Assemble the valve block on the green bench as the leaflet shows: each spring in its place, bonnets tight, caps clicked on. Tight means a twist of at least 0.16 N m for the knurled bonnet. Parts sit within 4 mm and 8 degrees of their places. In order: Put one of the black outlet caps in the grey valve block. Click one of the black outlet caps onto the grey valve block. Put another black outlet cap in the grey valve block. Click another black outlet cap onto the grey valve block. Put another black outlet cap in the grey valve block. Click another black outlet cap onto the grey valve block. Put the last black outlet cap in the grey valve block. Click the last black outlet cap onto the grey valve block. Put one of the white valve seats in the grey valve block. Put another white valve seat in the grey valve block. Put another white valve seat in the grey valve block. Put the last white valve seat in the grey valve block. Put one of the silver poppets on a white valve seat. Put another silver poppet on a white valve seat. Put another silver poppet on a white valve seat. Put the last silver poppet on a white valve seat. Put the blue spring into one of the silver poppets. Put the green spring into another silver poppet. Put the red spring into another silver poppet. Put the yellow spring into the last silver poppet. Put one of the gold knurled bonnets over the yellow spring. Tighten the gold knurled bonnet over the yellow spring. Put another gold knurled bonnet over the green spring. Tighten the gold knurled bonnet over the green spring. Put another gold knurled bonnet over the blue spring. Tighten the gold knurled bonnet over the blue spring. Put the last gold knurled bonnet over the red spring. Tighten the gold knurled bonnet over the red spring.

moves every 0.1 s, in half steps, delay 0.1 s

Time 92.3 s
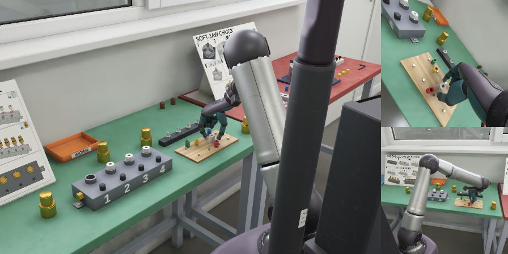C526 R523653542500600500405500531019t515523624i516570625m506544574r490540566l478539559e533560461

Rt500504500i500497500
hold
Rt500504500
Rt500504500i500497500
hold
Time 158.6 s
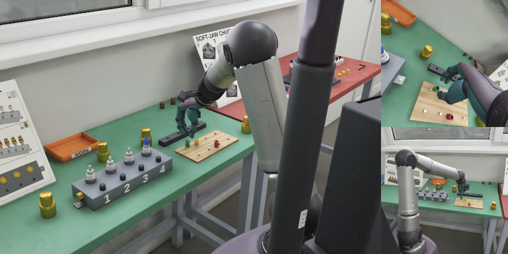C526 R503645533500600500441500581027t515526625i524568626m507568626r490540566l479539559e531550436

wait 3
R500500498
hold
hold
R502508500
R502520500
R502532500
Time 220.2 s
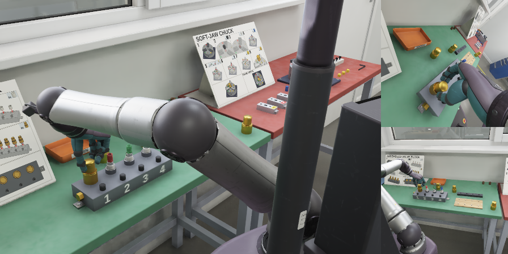C526 R439637470500600499538501593032t515523625i524569625m506569625r490542558l478540553e503569389

R502500496502370502500r500500504l501499504
R502500496500372502500t500501500r500500502l501499503
R500498498500380502500r500500502
R500496500500392504500l500500501
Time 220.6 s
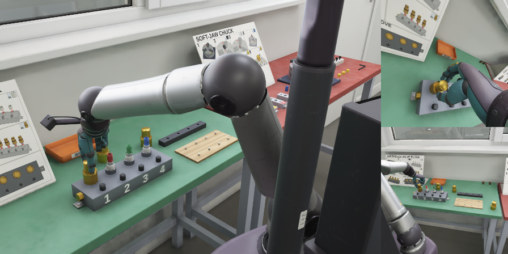C526 R439638470501600499454502589032t515523625i524570626m506570625r490541564l479539558e521553399

R500494500500402504500r500499501l500500501
R502492500500408504500
R502492500502410504500r500500501
R500492500500408504500
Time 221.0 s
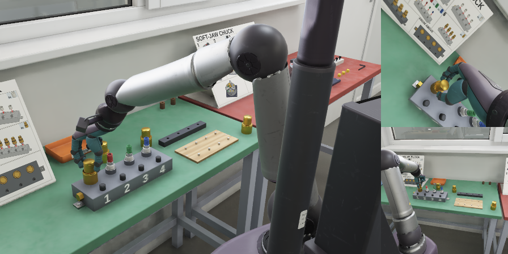C526 R439638470502600499412502547032t516524625i524570626m506570625r490540566l479539560e532547418

R500492498500398504500e494510572
R498494498498384504500e474520578
R498492498498374504500
R498494500498370504500
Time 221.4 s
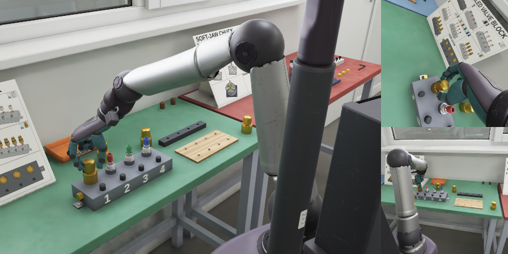C526 R439638470502600501400502491032t516524625i524570626m506570625r490540566l479539560e532549430

R502494502498370504500
R502496502496368504500
R502496500496368502500
R502496500498368502500e418580564
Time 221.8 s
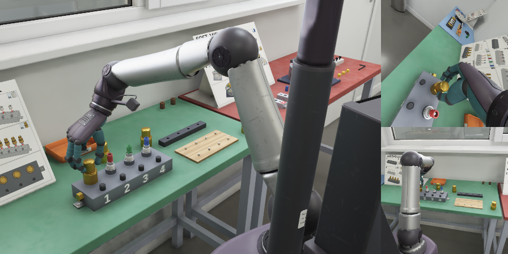C526 R439637470501600501434501425032t516524625i524570626m506570625r490540566l479539560e522556445

R502496500498370500500
R502496500500372500500
R502498500498404500500
R502498500498446500500
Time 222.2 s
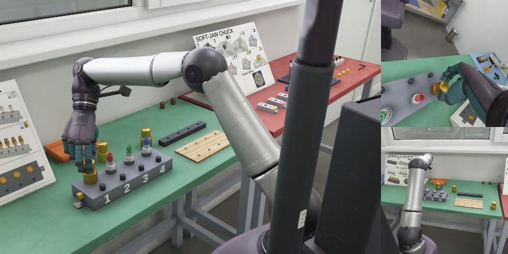C526 R439637470500600501505501400032t516524625i524570626m506570625r490540566l479539560e509570454

hold
R502496500
hold
hold
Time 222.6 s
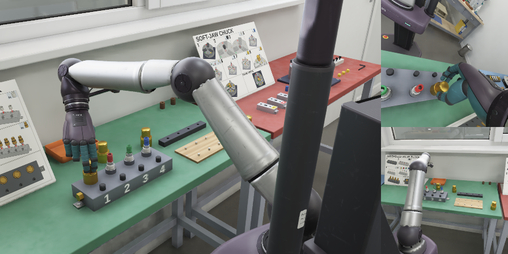C526 R439637470500600500528500404032t516524625i524570626m506570625r490540566l479539560e505574455

Rt499506500i500494500m501495500
R502498500500502500500
R504498500500506500500t500506500i500494500m500495500
R504498498500512500500t500501499i500494500m500495500
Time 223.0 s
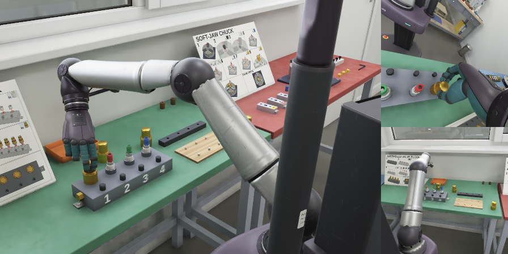C526 R439637470500600500527500404024t515527625i524565626m507566625r490540566l479539560e504574455

R504498498500522502500t500505498i499498499m500499499
R502498500500536500500t501510497i499497498m500497498r500500498l500500499
R502498500500558500500t502516496i499496498m499496498r500500497l501500497
R502498498500582500500i499495499r500500497e548448478
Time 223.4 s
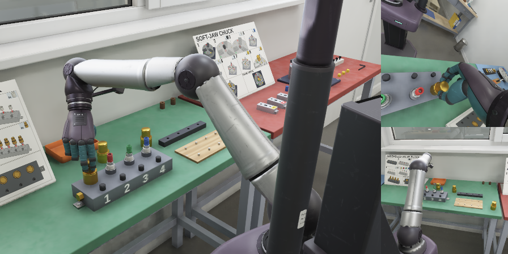C526 R439637470500600500513500401022t514527624i524564625m507566625r490540565l479539559e507572455

R502498498502602502500i499494499r500500497l501501497
R502498498502616502500t503513497m500495498r500500497
R502498498500622502500r500500497l500500498
R502498500500624502500r500500497l500500498
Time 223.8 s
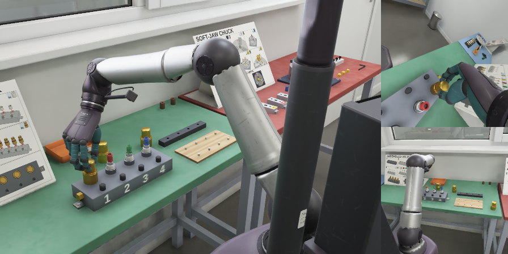C526 R439637470501600500455501411021t514528624i524564625m506565625r490540561l479540555e516562450

R502498500500624502500
R504498500500618500500r500501497l500501498
R504498500500584502500
hold
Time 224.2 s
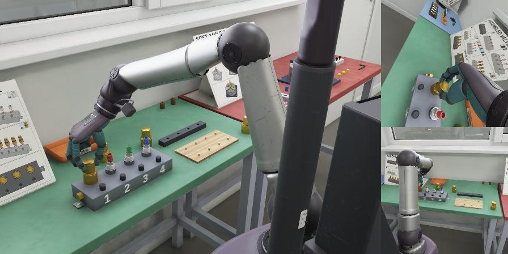C526 R439637470501600499407500462021t511529624i524563625m506566625r490541558l479540553e528552439

Rt509513497m500494498r499501499l500501498
R502496502502504500500
hold
Rt509513497i498492497r500501499
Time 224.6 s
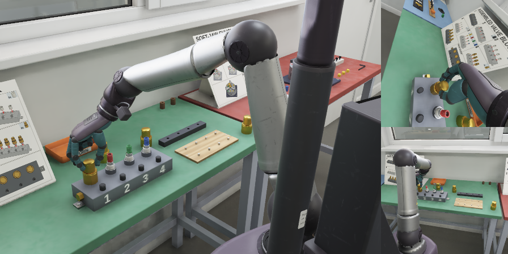C526 R439637470500600500404500473021t512529624i525565626m506566625r490542557l478541551e531550435

hold
R502498498500506500500t509519494i497488496m499492497r500501500
R502498498500516500500t509524492i497486495m499489496
R502498498500532500500
R502498496500546500500t510524492i497485496
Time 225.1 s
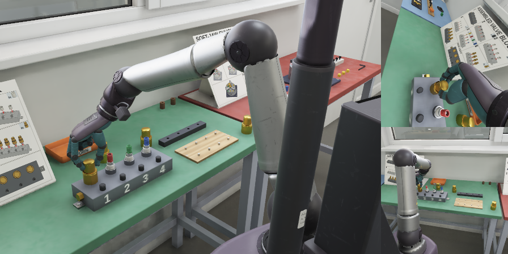C526 R439637470500600500403500476020t512529624i524565625m506564624r490543556l478542551e531550434

R502496498500556500500r500500499
R502496498500560500500
R502498500502562500500t512525491i497486495
R504498502502562500500
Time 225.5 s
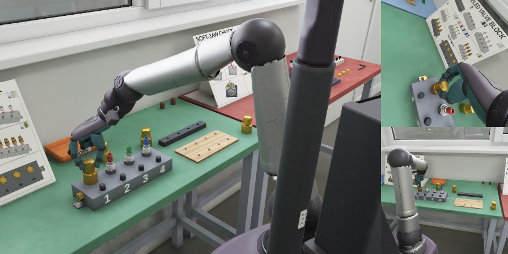C526 R439637470500600499400500500020t513529624i524563626m505564625r490543556l478542551e533548429

R504498502502562500500e494496444
R504498502500562500500
R504498502500556500500
R504498504502544500500
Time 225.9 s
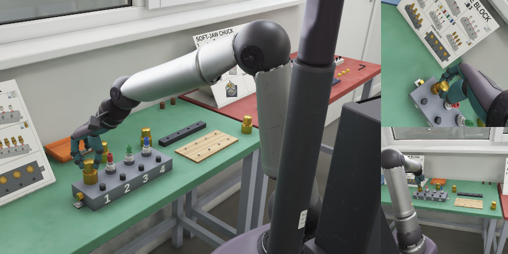C526 R439637469500600500408501539020t512529624i524563625m506566625r490543556l478542551e533547420

R504498506502532500500t504522492i497489496m500486495
R506498508502524500500t498518494m500485494
R508498508500522500500
R508498508500522500500t496517494
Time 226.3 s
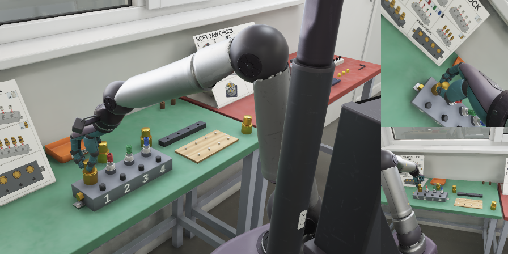C526 R438637469500600500418500558015t522534623i523560625m506567625r490543556l478542551e531547414

R510498510500520498500
R510498510
hold
Rt497518493i499492497
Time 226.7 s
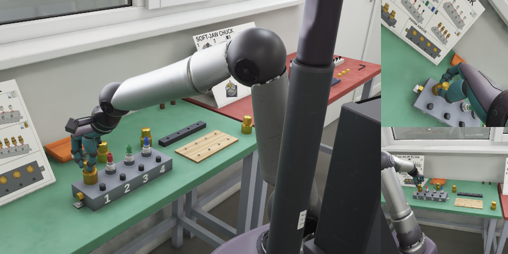C526 R438637468500600500424500566015t520533624i523559624m506567625r490543556l478542551e530548411

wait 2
Rt498510497i499496498m500492497
R510496510t500501500i499500500m500499500
R510492510t500498500i499502500m500502500
R510486510t499496500i499504500m499504500
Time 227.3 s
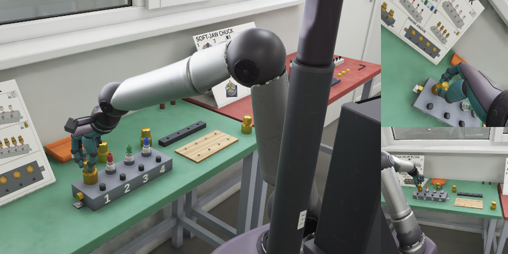C526 R438637469500600500425500566019t521531624i524562625m507568626r490543556l478542551e530548411

R508480504t497492500i500508500m500508500r500499502l500499501
R504476502t495492500i500508500m500504500r500497503l501498505
R502480498500500500500t494493500i500507500m500501500r500498506l500499504
R502490498t497498500i500502500m500498500r500499504l500499503
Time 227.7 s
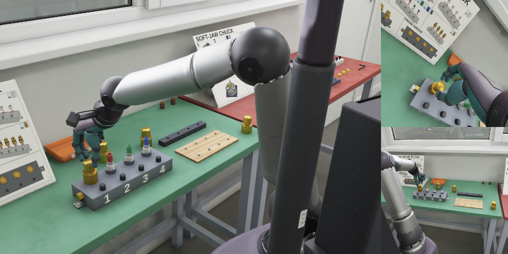C526 R439634470500600500426500567036t517522624i524572625m507574625r490540559l479540554e531548411

Rl500499504
Rr500500502l501499504
Rr500500502
Rr500500502
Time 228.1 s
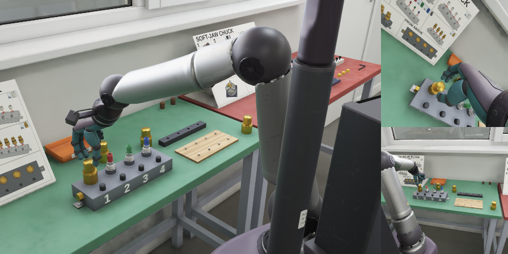C526 R439633470500600500426500567036t515521624i524572625m507572625r490540563l478539558e532547411

Rr500500502l500500501
R502496500t500498500i500502500m500503500r500500502
R502486504r500500502
R502476514500498500500i500502500
R502474542500492500500
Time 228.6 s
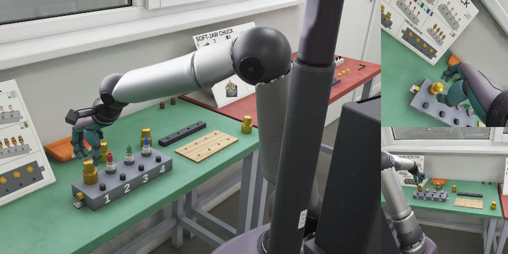C526 R439632470500600500425500567040t515520624i524574625m507575626r490540566l478539559e532547411

R502480572500482500500
R502490598500470500500
R500496612500462502500
R502504616500456502500
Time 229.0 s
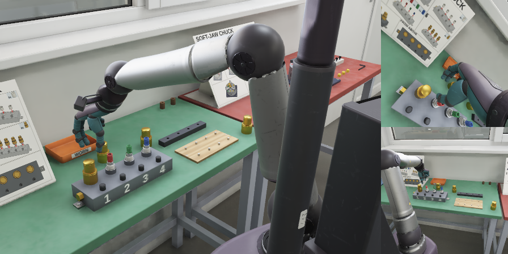C526 R439629482501600500418501557041t515519624i524575625m507575626r490540566l478539559e530548417

R502508618500454502500
R502516616500454502500
R502524612500458502500e466542602
R502534590500468502500
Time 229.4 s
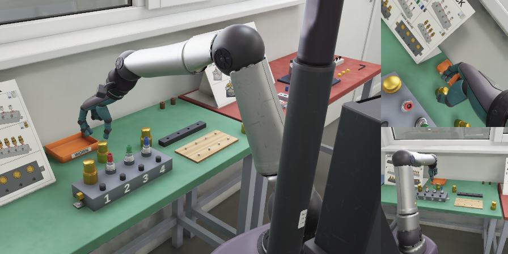C526 R438631502501600500406501534041t515519624i524575625m507575626r490540566l478539559e525552434

R502540562500480502500
R502534532
R504522512
hold
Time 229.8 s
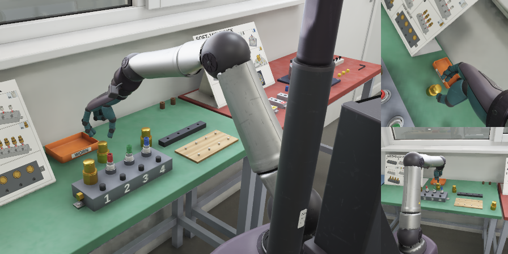C526 R438638513500600499403500523041t515519624i524575625m507575626r490540566l478539559e521558446

R502502500
R502500500
hold
hold
R502508498
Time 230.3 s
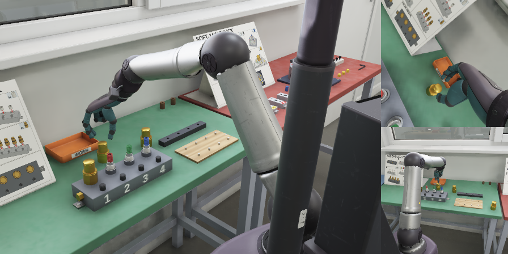C526 R438639513500600500403500523041t515519624i524575625m507575626r490540566l478539559e520558447

R502518498
R502532498
R504536498
R504536498
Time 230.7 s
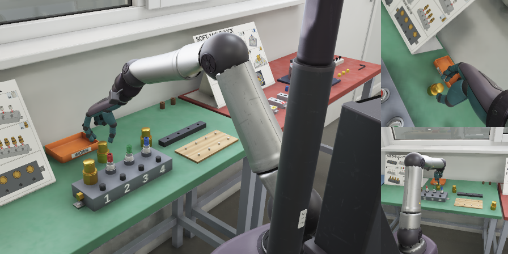C526 R438642513500600500403500523041t515519624i524575625m507575626r490540566l478539559e520559448

R504528500
R502518500
hold
hold
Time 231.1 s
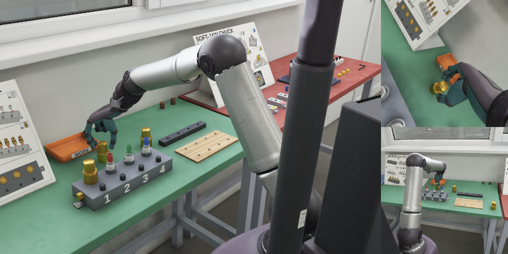C526 R439647513500600500403500523041t515519624i524575625m507575626r490540566l478539559e519560449

hold
Rt500505500i500495500m500494500
hold
Rt500505500i500495500m500494500
Rt500504500i500495500m500494500
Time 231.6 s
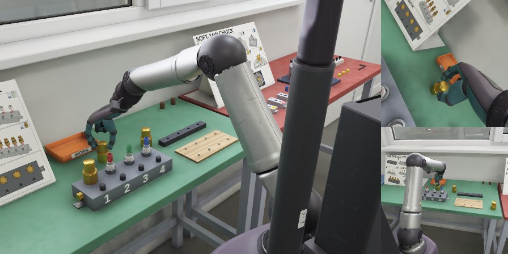C526 R438647513500600500403500523032t515523624i524570625m507570626r490540566l478539559e519560449

Rt500504500i500495500m500494500
Rt500504500i500495500m500494500
Rt500499500i500495500m500499500
Ri500497500
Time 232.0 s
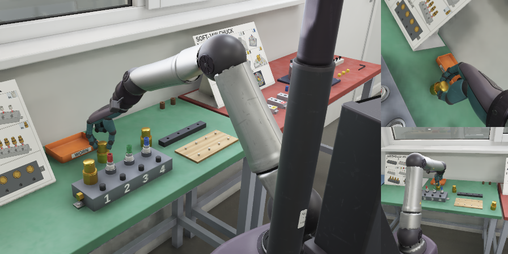C526 R438647513500600500403500523024t515526625i524565626m507565626r490540566l478539559e519560449

Rt500507498i499498499m499495498r500500499
Rt501515496i499496498m499493497r500500497l501501498
hold
R502492500t501513497i499495499r500500497l501501497
